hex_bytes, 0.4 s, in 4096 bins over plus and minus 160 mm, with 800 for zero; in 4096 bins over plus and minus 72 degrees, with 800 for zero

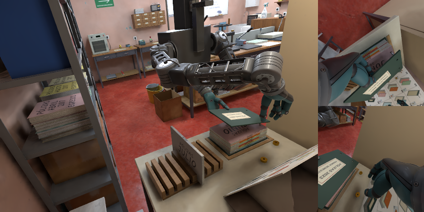R 352 363 535, -10 99 5, 92 8 38, 36, tips 15 21 125, 23 72 125, 6 72 125, -10 40 66. L 278 439 742, 40 -8 -91, 1 -100 9, 0, tips 16 -38 124, 21 -52 125, 5 -50 124, -12 -47 121. Base. Camera 569, -6 45 89, 99 12 0

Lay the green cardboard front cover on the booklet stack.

75682E9B47A77926F9A11800800800800800800800800800800800800800800800800800800FFF7F17FD801800800800800800800800800800800800800
